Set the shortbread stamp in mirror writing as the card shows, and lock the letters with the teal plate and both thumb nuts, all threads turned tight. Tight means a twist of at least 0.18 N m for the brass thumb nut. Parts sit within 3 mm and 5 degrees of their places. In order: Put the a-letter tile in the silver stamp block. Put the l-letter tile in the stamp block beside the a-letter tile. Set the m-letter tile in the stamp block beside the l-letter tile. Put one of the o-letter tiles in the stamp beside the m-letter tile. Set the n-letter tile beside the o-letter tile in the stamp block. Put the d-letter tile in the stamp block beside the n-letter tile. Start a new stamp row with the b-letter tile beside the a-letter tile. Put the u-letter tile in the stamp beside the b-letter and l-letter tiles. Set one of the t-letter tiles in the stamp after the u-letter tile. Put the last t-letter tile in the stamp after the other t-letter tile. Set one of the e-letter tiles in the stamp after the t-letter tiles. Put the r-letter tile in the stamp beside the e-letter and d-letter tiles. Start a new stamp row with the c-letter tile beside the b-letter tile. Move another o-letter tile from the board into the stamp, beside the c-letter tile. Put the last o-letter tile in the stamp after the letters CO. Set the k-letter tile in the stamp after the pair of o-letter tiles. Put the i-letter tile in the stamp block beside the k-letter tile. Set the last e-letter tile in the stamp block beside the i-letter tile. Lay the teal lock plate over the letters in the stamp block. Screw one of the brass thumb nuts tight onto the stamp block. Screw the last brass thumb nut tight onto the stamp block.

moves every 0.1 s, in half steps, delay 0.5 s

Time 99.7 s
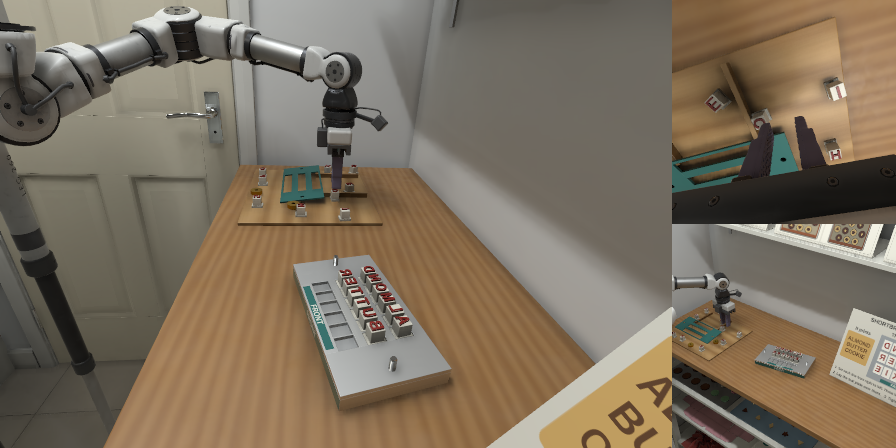C527 R505573431500600499509500400026e420501456

R501500499500500500500
hold
hold
R499512499
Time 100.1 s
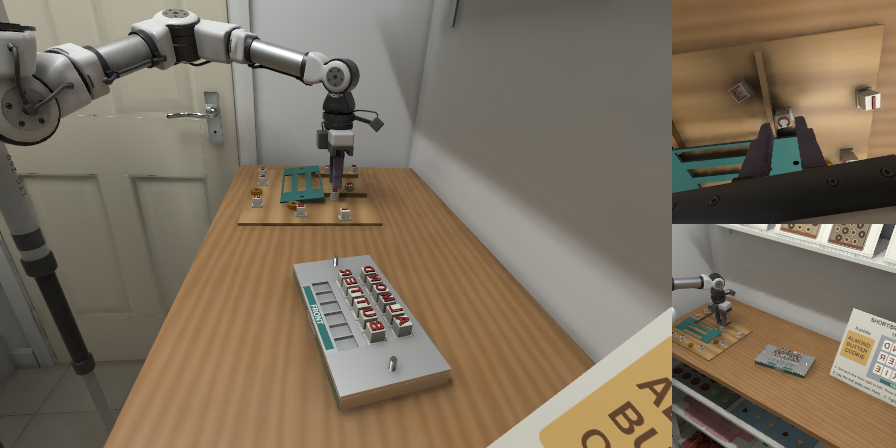C527 R505575437500600499521499402026e418502458

R499524499500498500500
R500528500
R500524500
R500516500
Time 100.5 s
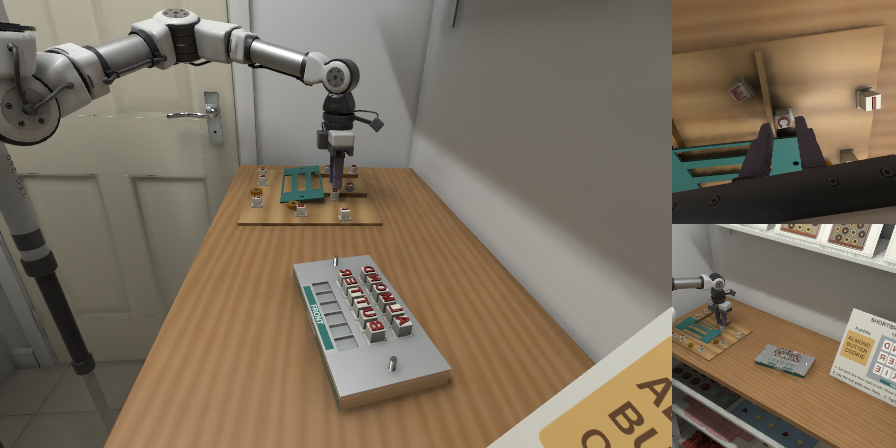C527 R505575437500600500521500402026e418502457

R500510500500500500474
hold
hold
hold
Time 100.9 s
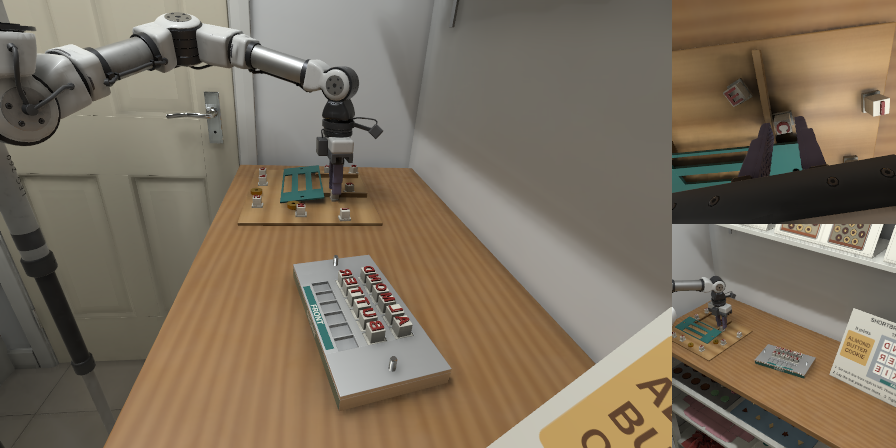C527 R505580437500600500522500402026e418503458

hold
hold
R500496500
R500476500
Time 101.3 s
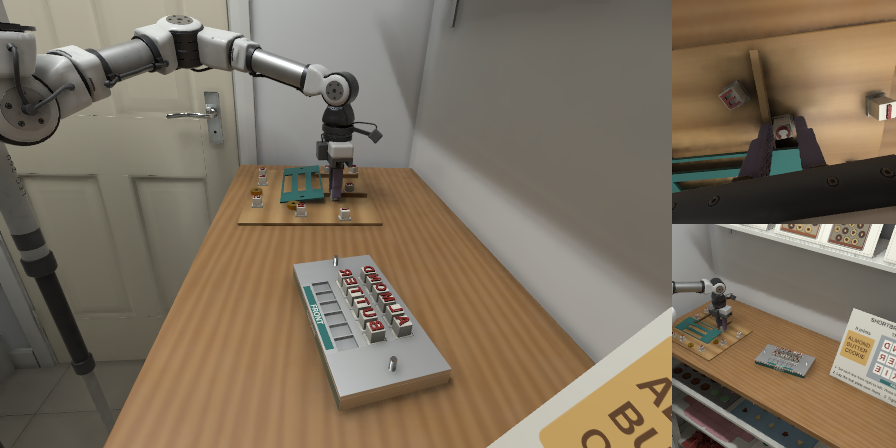C527 R505581437500600500522500402019e419505458

R500452494
R500436467500504500500
R501436432500512500500e512480487
R502454398500524500500e528498485
R503476380500534500500e540508480
R504492370501544501500e550502470
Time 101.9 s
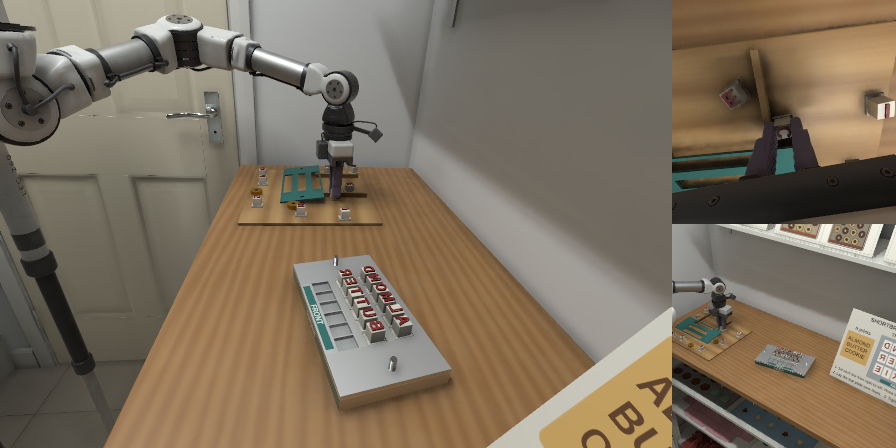C527 R505580437500600500522500402017e419504458

R506496368500550500500
R504498367500552500500
R503498368500552500500
R503498368500552500500
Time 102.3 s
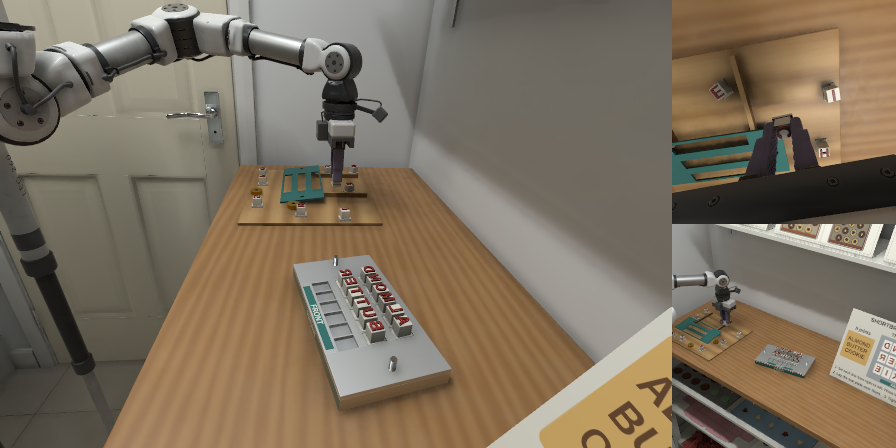C527 R505568425500600500514500401017e420500456

R503500368499554501500
R504502370499554501500
R504502370500552500500
R506502368499552499500
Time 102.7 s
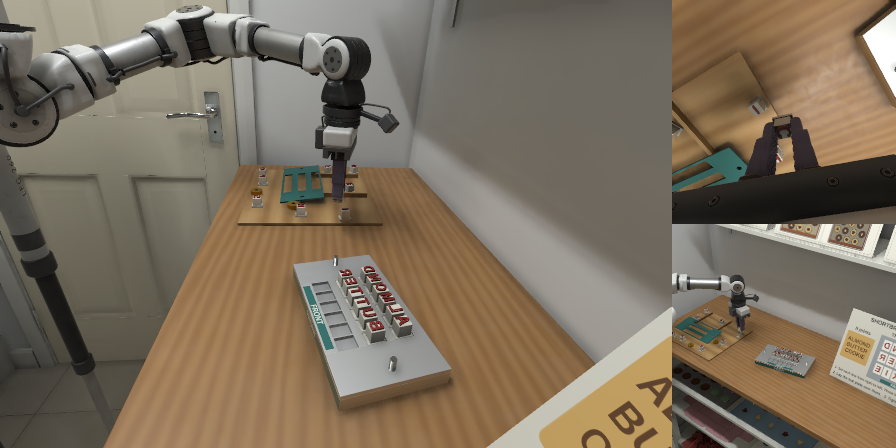C527 R507567399500600500481500402017e432500449

R504502367499552499500
R504504370500552500500
R503508371500552500500
R502512384500548500500
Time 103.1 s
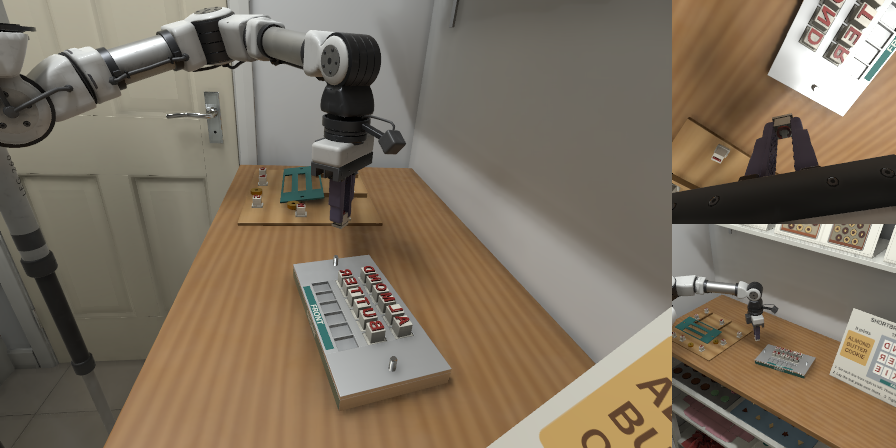C527 R507567372499600500446500416017e445501437

R501516400499540499500
R503516426499528499500
R503516450499516499500
R501510476500508500500
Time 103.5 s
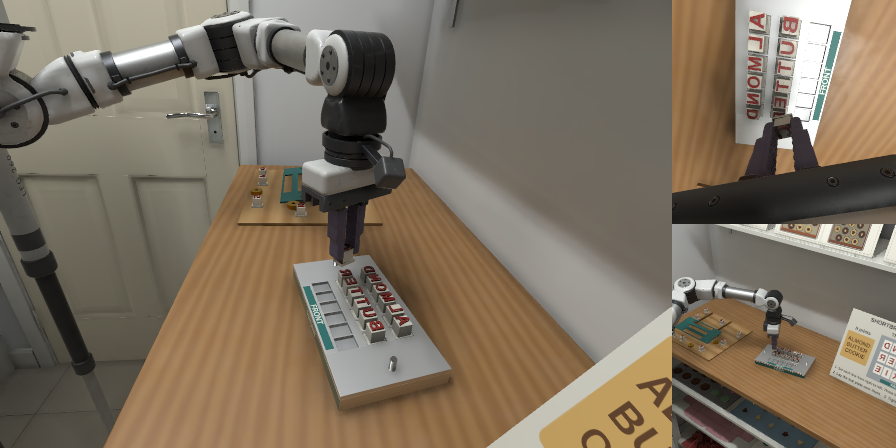C527 R509567345500600501419500441017e458504420

hold
hold
hold
hold
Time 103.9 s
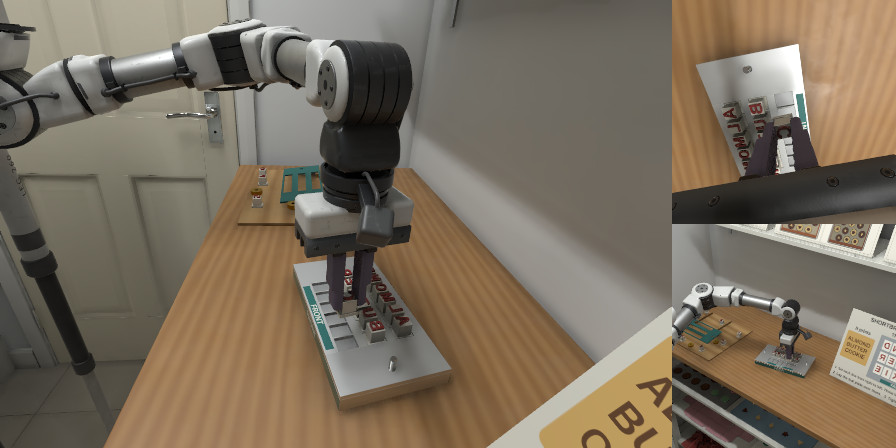C527 R509570325500600501406500466017e465507403

R501514501
R501528501
R501532501499500501500
R503526500
R503518500
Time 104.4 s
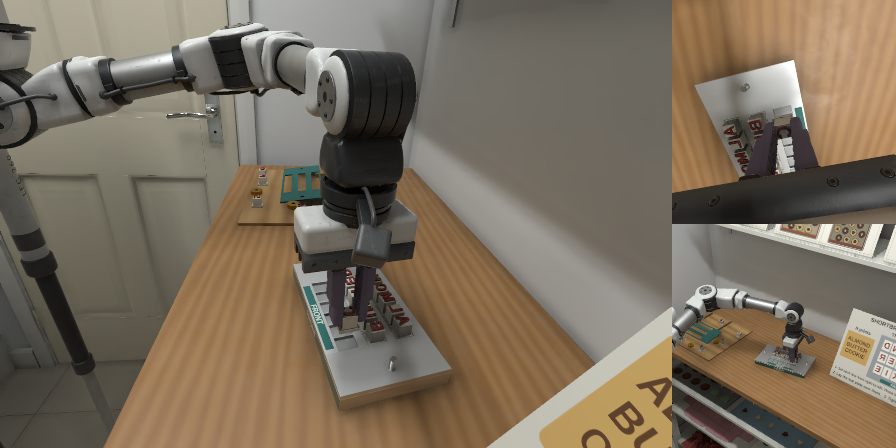C527 R509571322500600500405500470017e466508401

R500512500
R500510500
R500512500
R500514500
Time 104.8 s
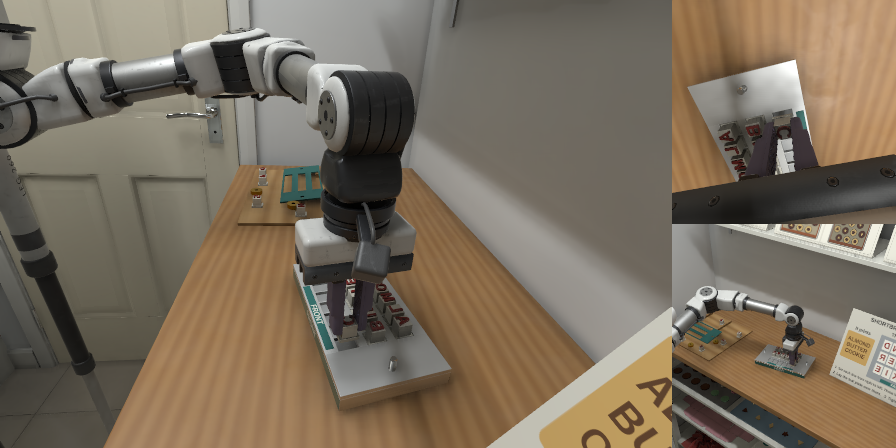C527 R510576322500600500405500470017e466510401

hold
R500508500
hold
hold
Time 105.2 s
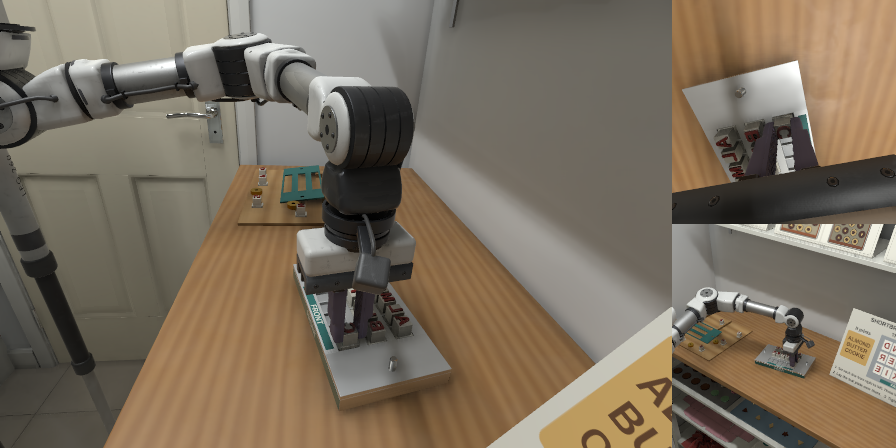C527 R510578322500600500405500470017e467512401

R500504500500500500510
R500504500500500500509
hold
hold
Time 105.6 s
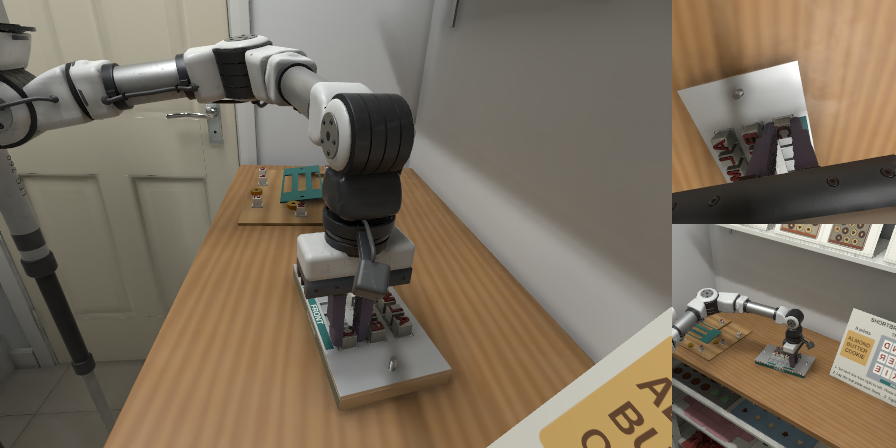C527 R510579322499600500405499470017e467512401

hold
hold
R500484500
R500460500
R502448527
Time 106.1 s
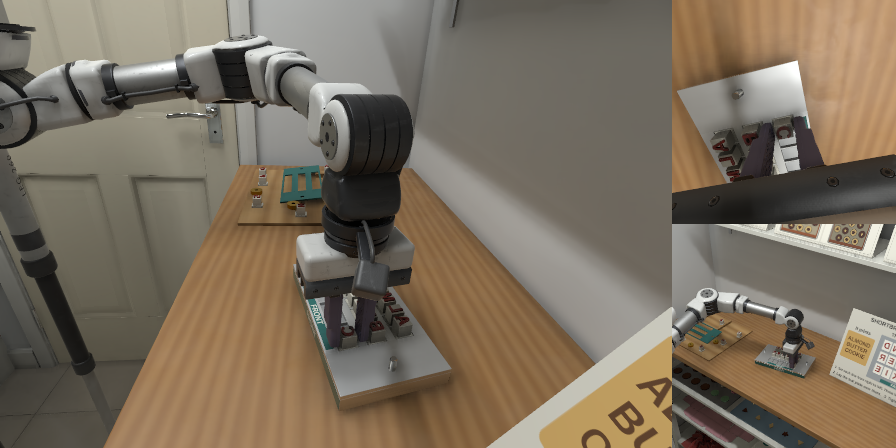C527 R510579322499600500405499470027e467512401

R505458573500498500500
R508476614500496500500
R507490633500494500500
R507496636501494501500
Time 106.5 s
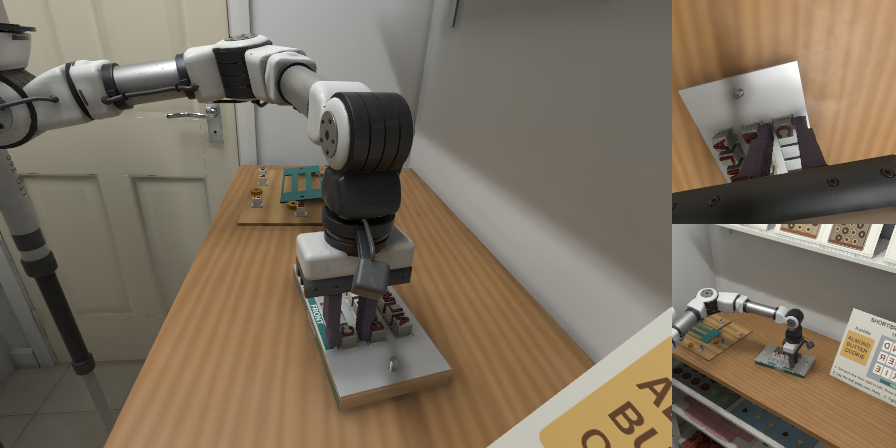C527 R510578322499600500405499470026e467512401

R509500637501492501500
R509500637501490501500
R509500637500488500500
R507500636500490500500
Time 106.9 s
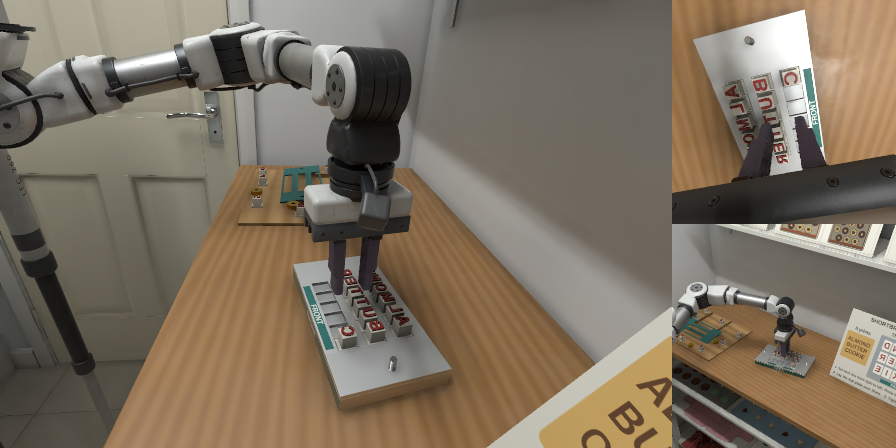C527 R511570338500600500405500468026e463508411

R509500637500490500500
R509500637503488500500
R509500637503488500500
R509500634500490500500
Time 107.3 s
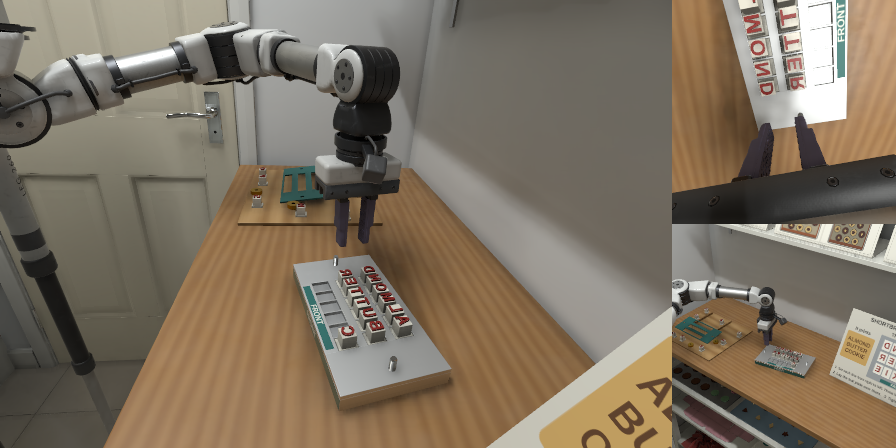C527 R512570366499600500407499462026e452507430

R509500637500490500500
R509500637500488500500
R509500637501488501500
R507500636501488501500
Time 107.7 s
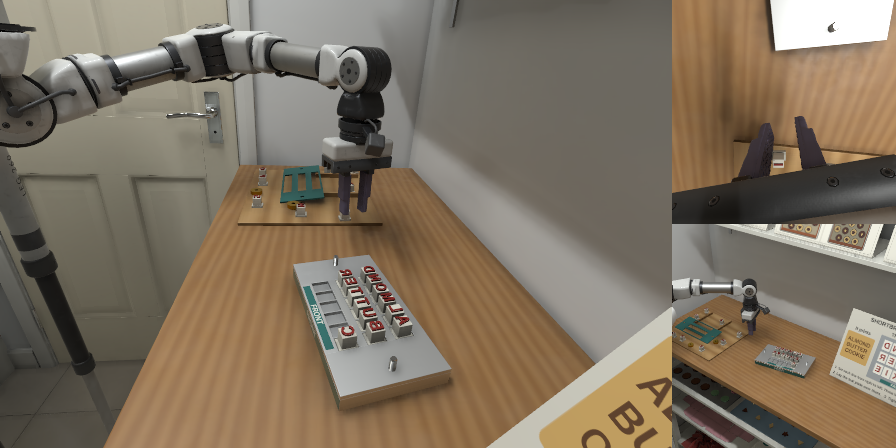C527 R513570393500600500411500455026e441507444

R509502634501490499500
R510502636501490499500
R509502637501490499500
R507504636500488500500
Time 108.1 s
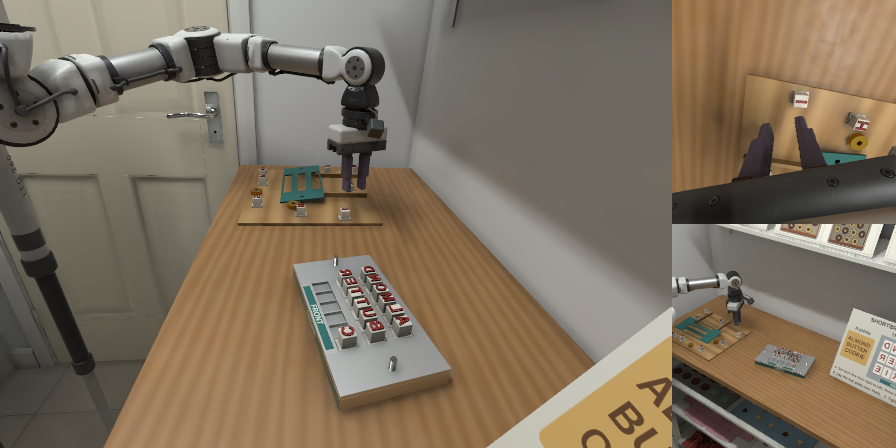C527 R515570421500600499414499448026e431509452

R509506634500488500500
R510512627500490500500
R508518614501494499500
R506520590503496500500
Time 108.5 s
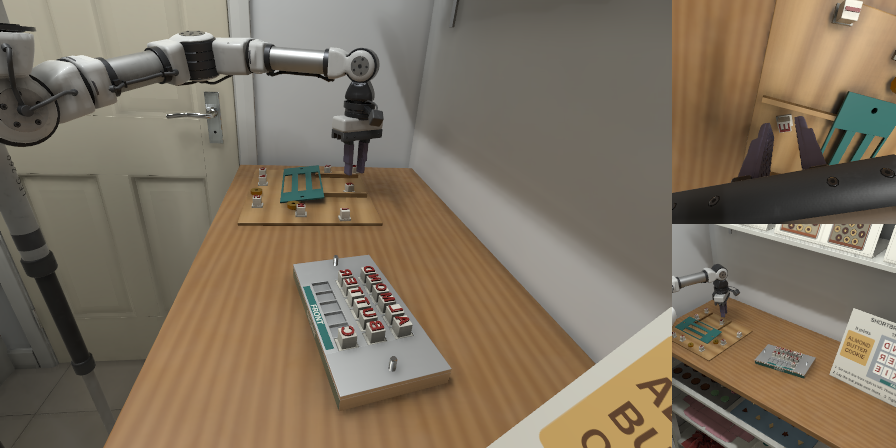C527 R516570448500600500418500442026e426511456

R505520562503496500500
R505516535
hold
hold
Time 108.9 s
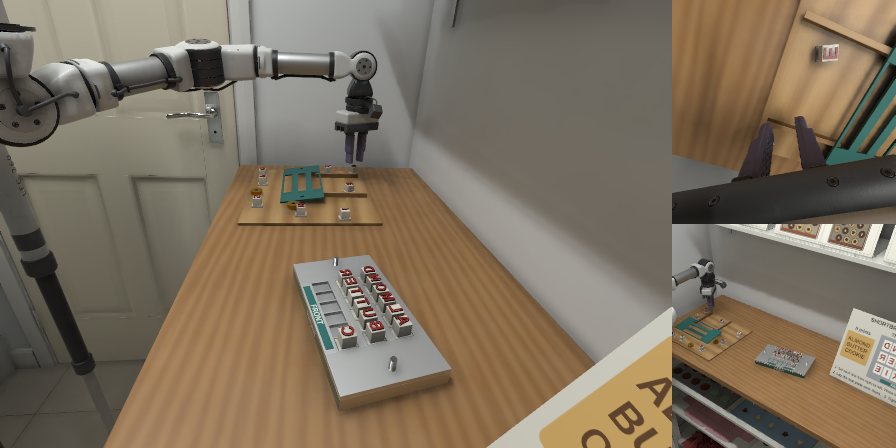C527 R518572475500600499423499436026e429515455

hold
hold
R501514501500506500500
R501528501500512500500
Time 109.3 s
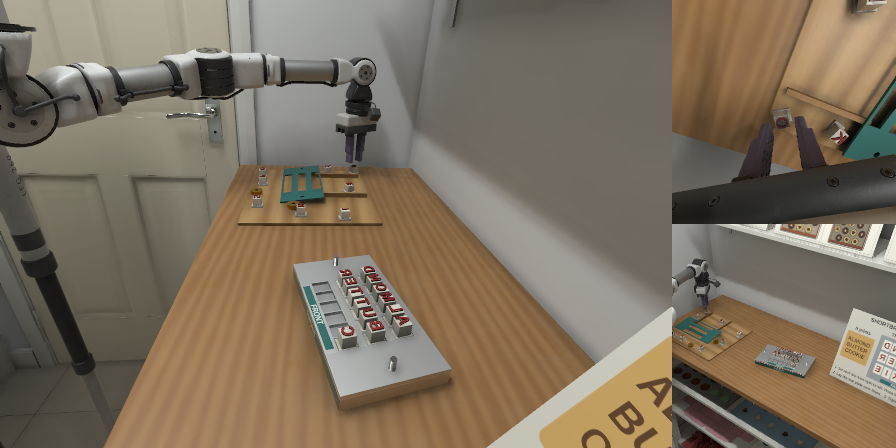C527 R518576487500600500424500435026e435519451

R501536501500510500500
R500530500
R499520501
R500512500500500500474
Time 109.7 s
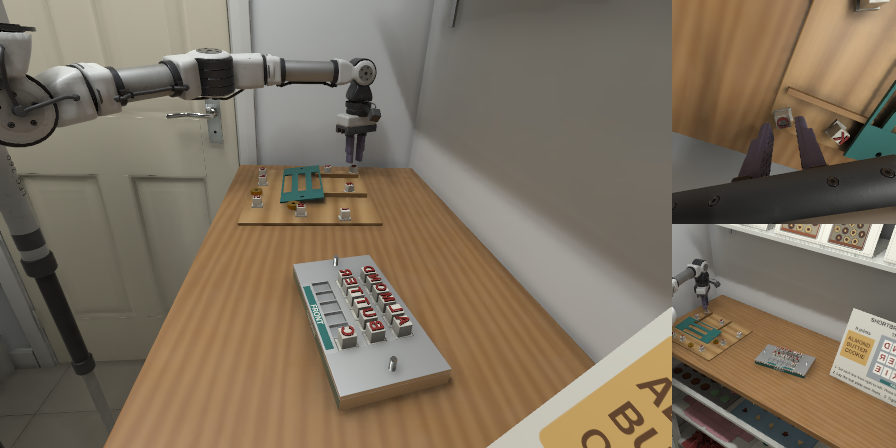C527 R518576487500600500424500435026e435519451

hold
hold
hold
hold
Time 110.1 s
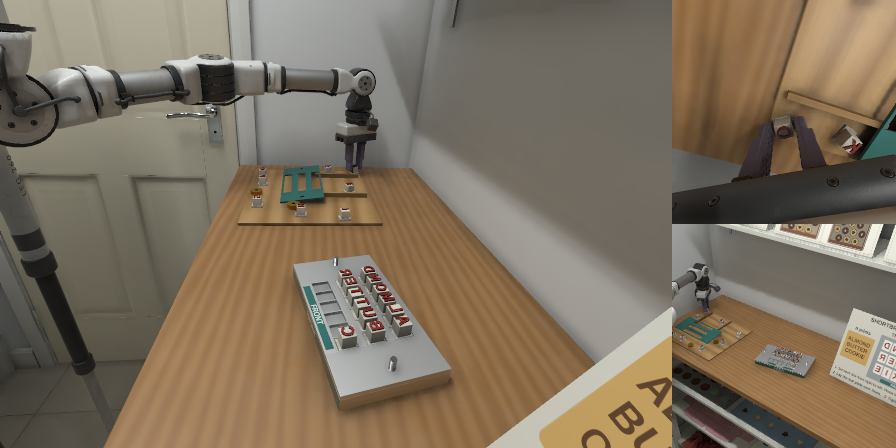C527 R518582487500600500421500439026e435522451

hold
R500496500
R500474500
R500450494
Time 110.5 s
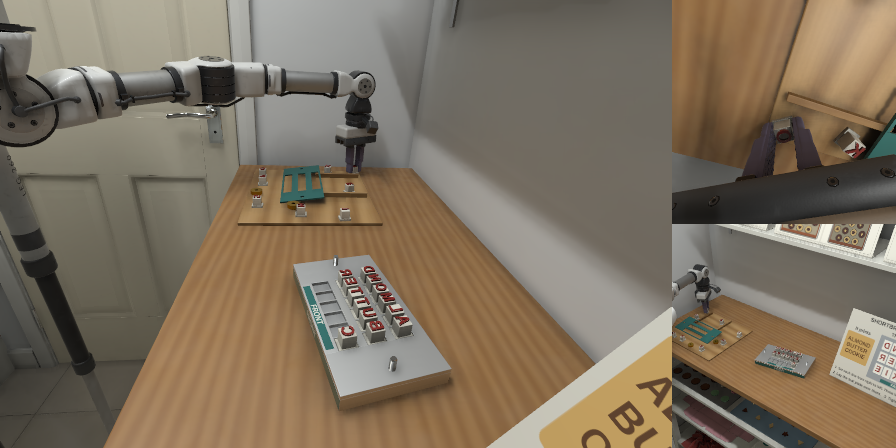C527 R518583487500600500420500439018e435522451

R497434465
R493436428500502500500
R491454396500504500500
R490476376499506501500
R490490364499506501500
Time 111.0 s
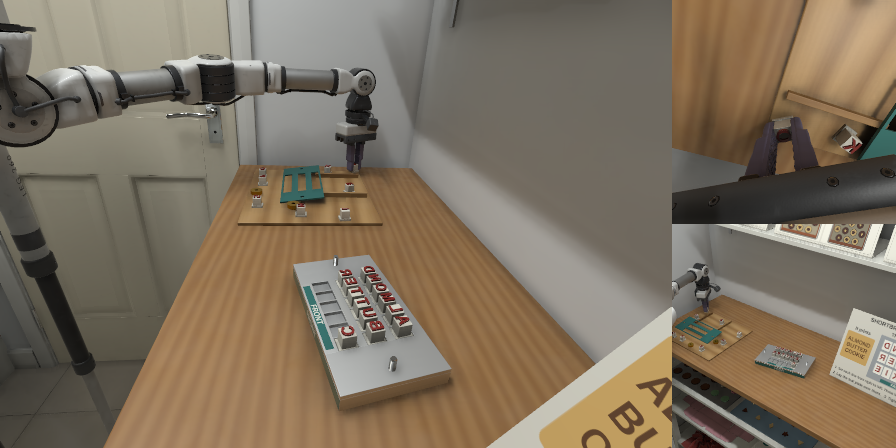C527 R518580487500600500421500439017e435522451

R490496362499508501500
R488498363497508500500
R491500363497510500500
R491502363499510501500
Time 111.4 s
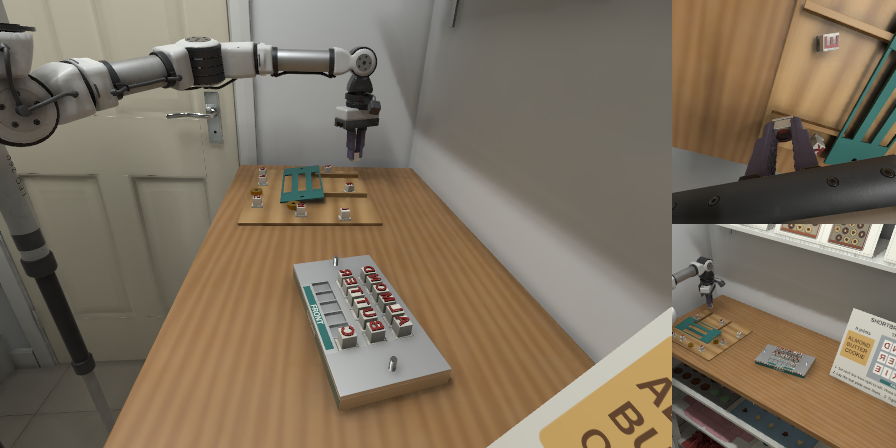C527 R517569472500600501420501441017e429514454

R490502362500510500500
R490500362500510500500
R490500364500510500500
R490500364499510501500
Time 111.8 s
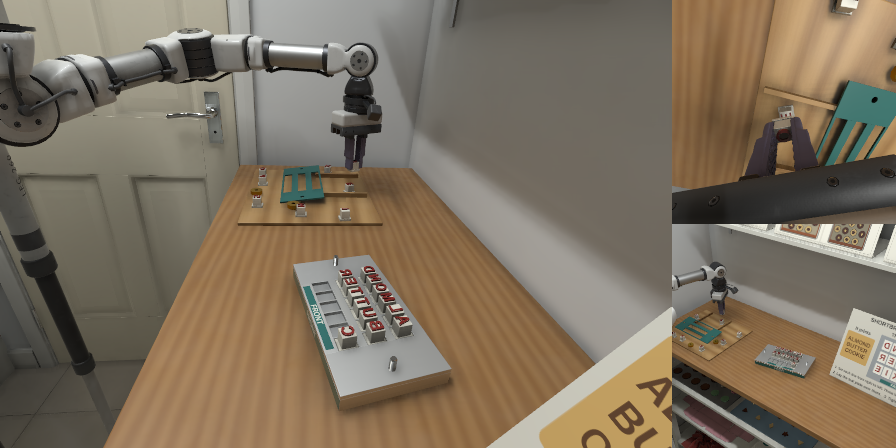C527 R515568444500600500417500445017e426510456

R490500364497508500500
R490500364497510500500
R490500364500510500500
R490500364500510500500
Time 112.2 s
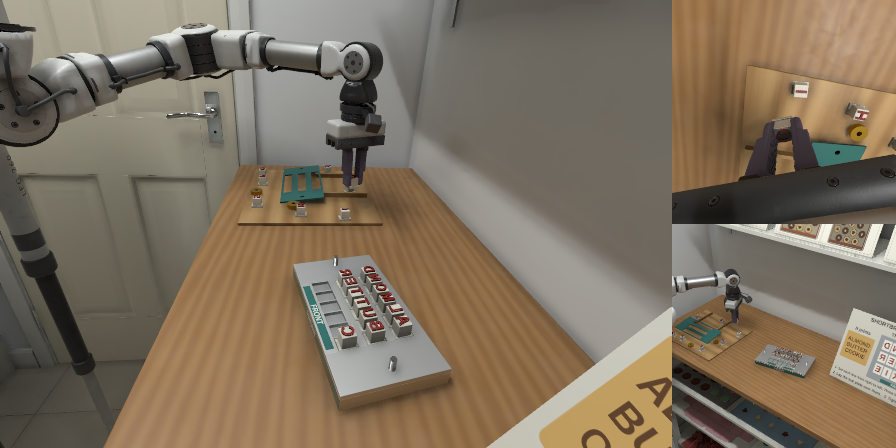C527 R514568417500600501413500451017e430508453

R490500364500508500500
R490502367499508501500
R491502366499510501500
R491506366499510499500
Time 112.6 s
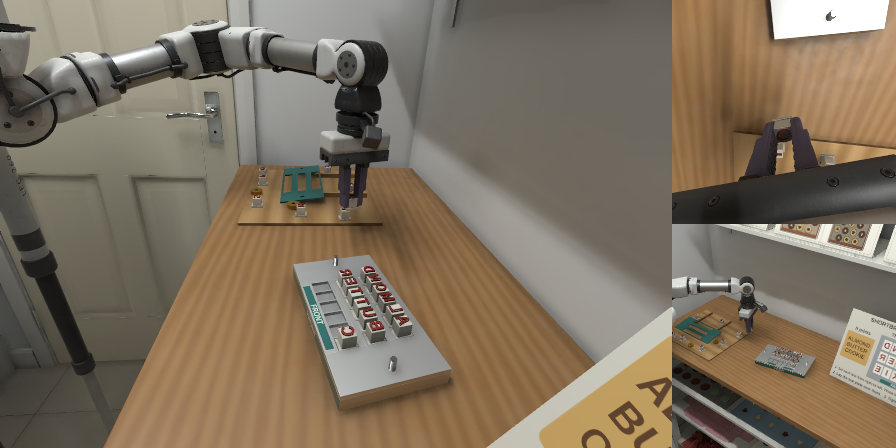C527 R512568389500600500410500457017e439506445

R490508367499508499500
R489512380499508499500
R491514396500506500500
R495516424500504500500
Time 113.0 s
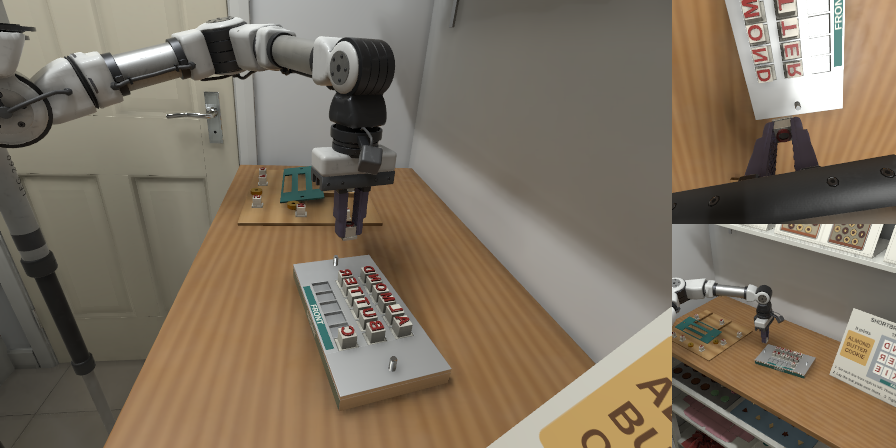C527 R510568362499600501407499462017e450505432

R498516449
R498510476
hold
R500500500
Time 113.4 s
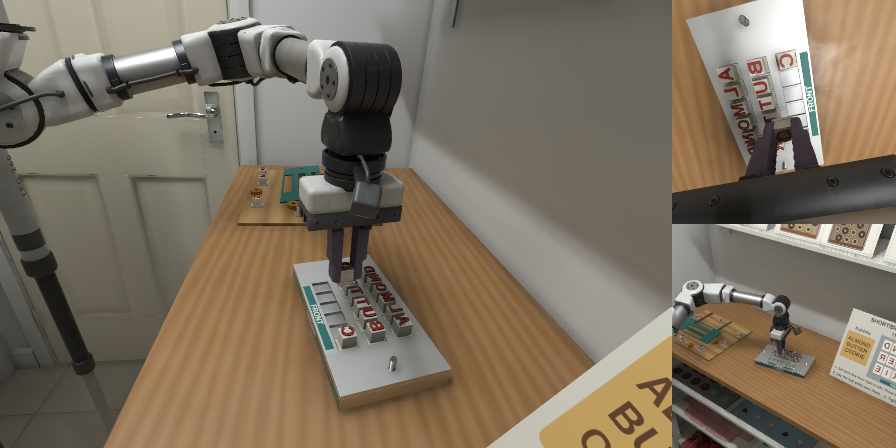C527 R508570336499600500405500468017e461506415

hold
hold
R500514500
R499528499
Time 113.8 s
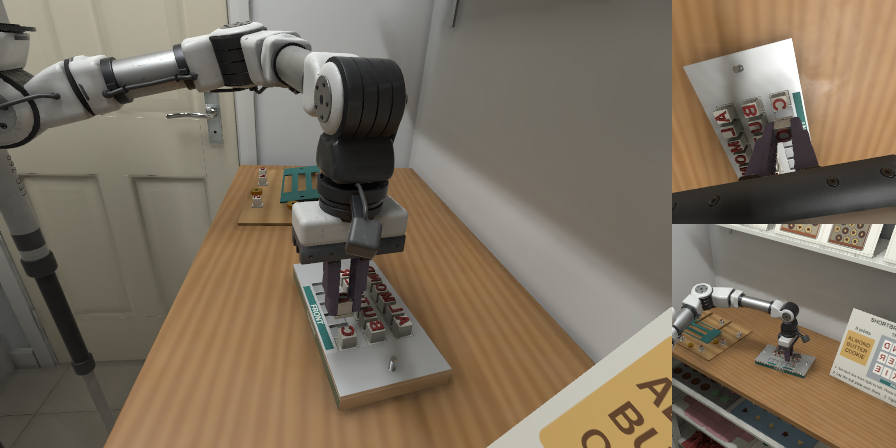C527 R508573327499600501405500469017e465508406

R499532499
R501524499
R501518501
R500512500
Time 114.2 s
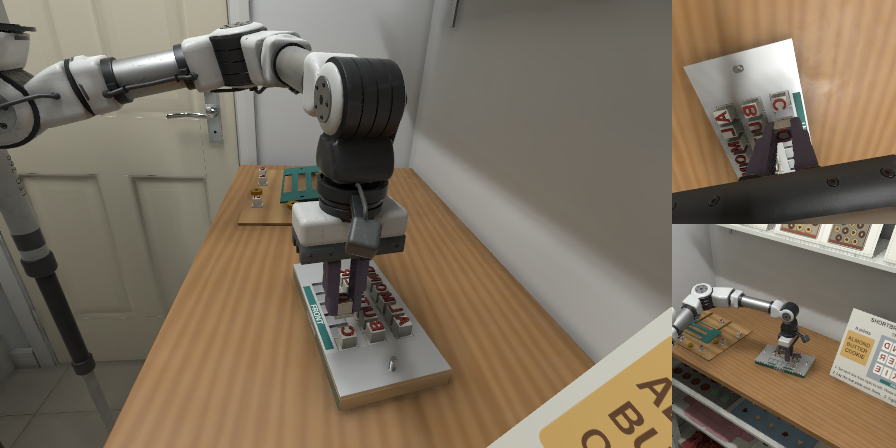C527 R508573327499600500405500469017e465508406

R500510500
R500510500
hold
hold
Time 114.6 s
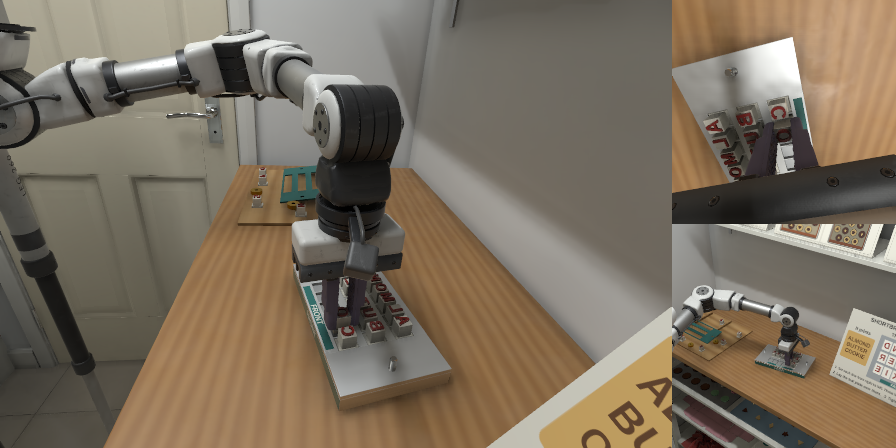C527 R508578327499600501405500469017e465510406

R500502500
hold
hold
R500502500500500500510
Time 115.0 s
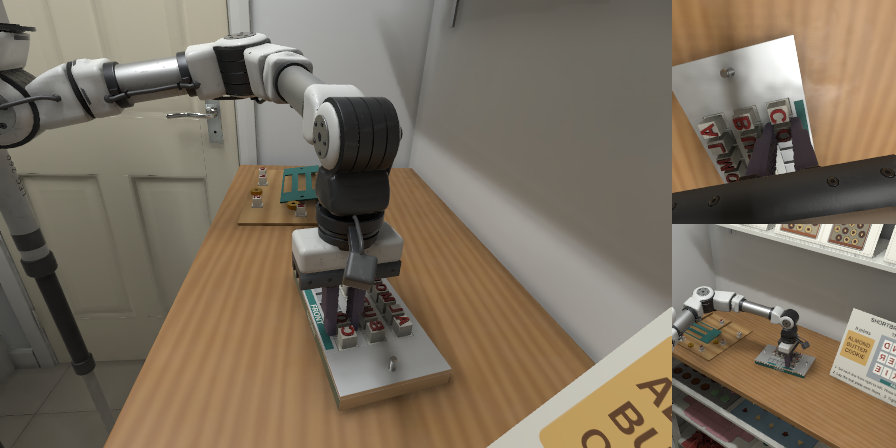C527 R508580327499600501405500469017e465511406

R500502500500500500509
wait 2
R500486500
R500460500
R492446523500498500500
R477452566500494500500
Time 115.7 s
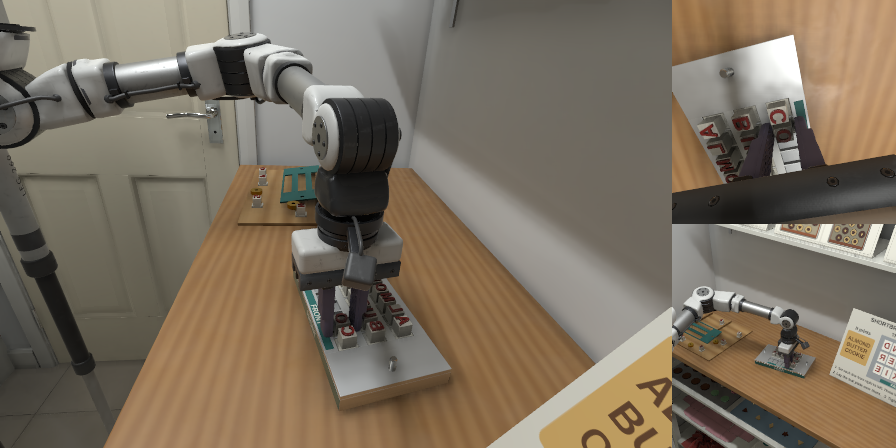C527 R508581327500600500405500469027e465512406

R464468606500488500500
R457482624500480500500
R455494630500472500500
R453500632500466500500
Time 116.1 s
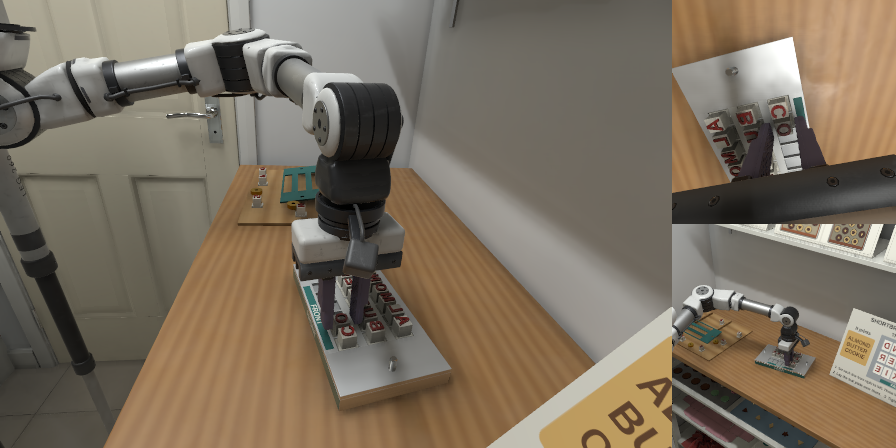C527 R508576327500600500405500469026e465510406

R453500632501464501500
R453500632501462501500
R453500632501460501500e401496588
R453502632500460500500
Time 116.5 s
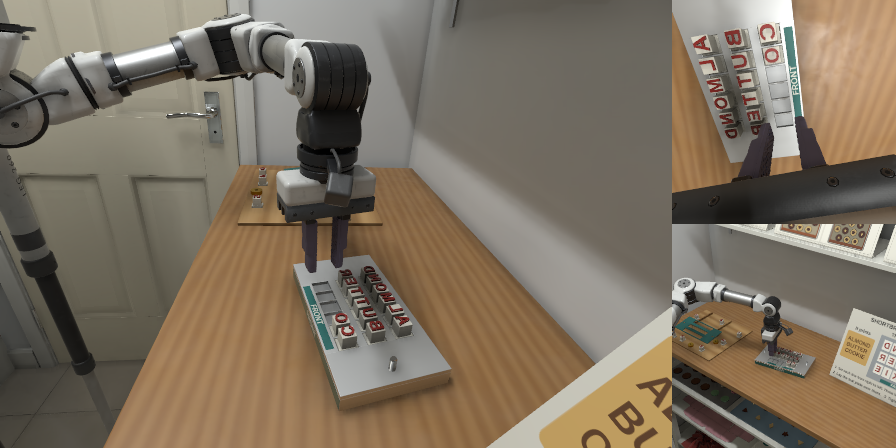C527 R501570348500600500409500459026e456504423

R455502630499460501500
R455502630500460503500
R453500629501462501500
R453500629501462501500
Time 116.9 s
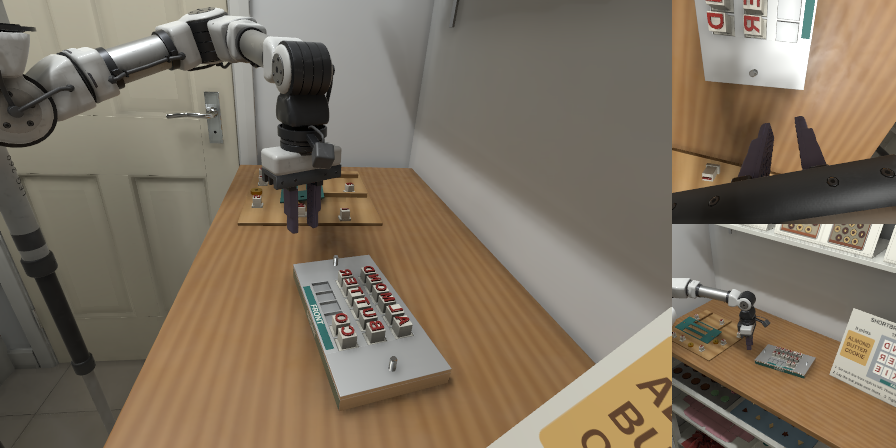C527 R491570374500600500422501438026e439501443

R455500630500462500500
R455500630500460500500
R455502630500460500500
R453502629501462501500
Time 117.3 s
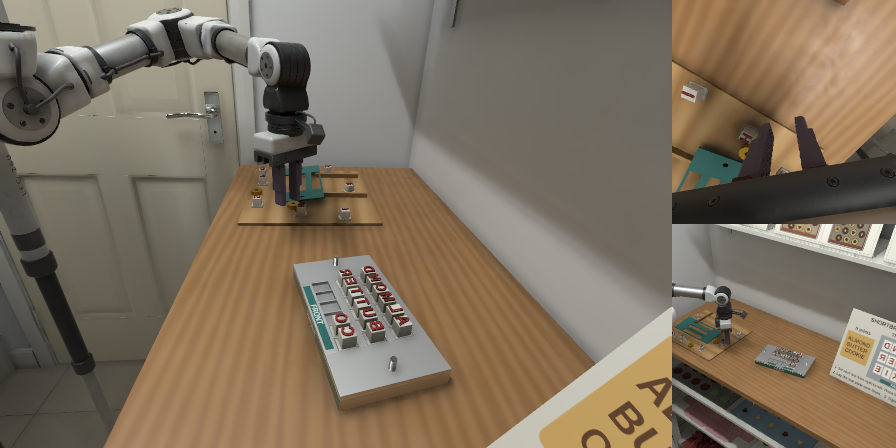C527 R481570401500600500442500418026e416501458

R455504630501462501500
R455506630501462501500
R456512623500466500500
R460516610500472500500
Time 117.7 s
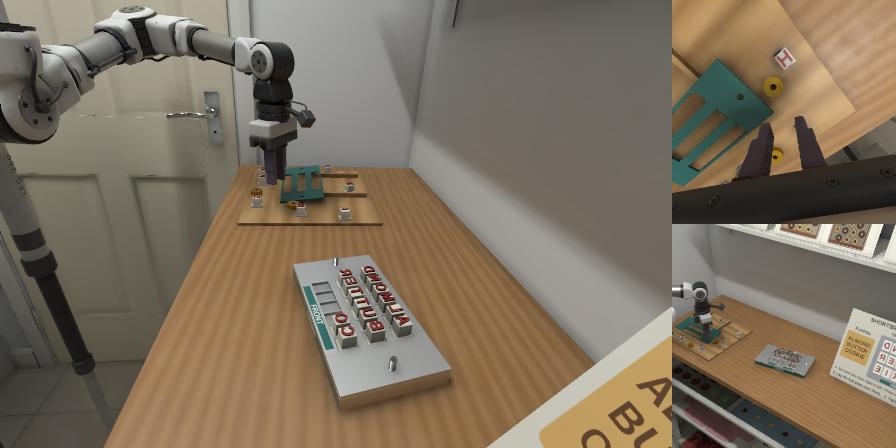C527 R472570427500600500467500406026e393501465

R469520589500478500500
R481520561503486500500
R488516536503492500500
hold
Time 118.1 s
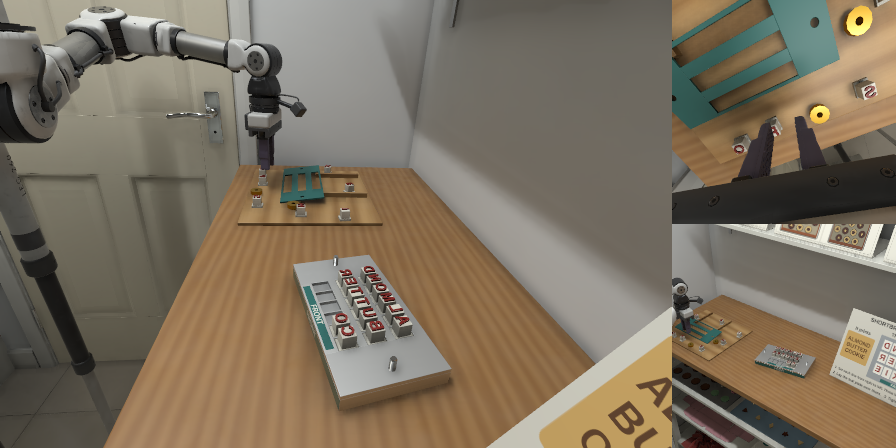C527 R462571453500600500493500400026e375502466

hold
hold
R501514499
R501528499
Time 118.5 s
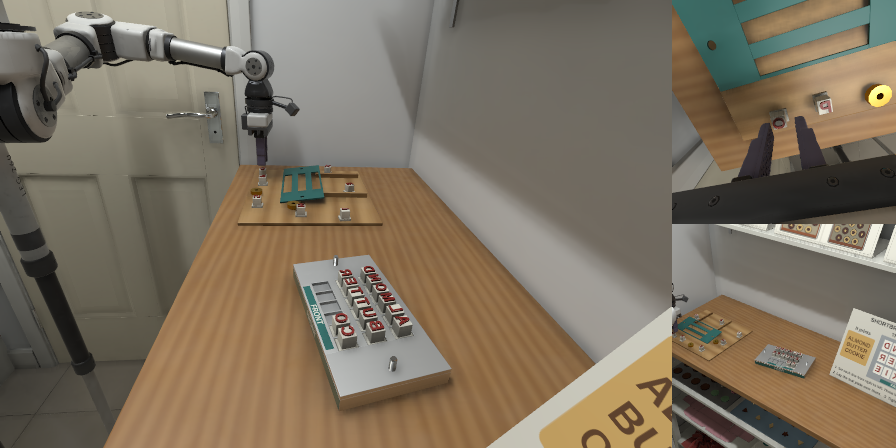C527 R456575469500600500506500400026e367505466

R501534499
R500528500
R500520500
R500512500500498500474
hold
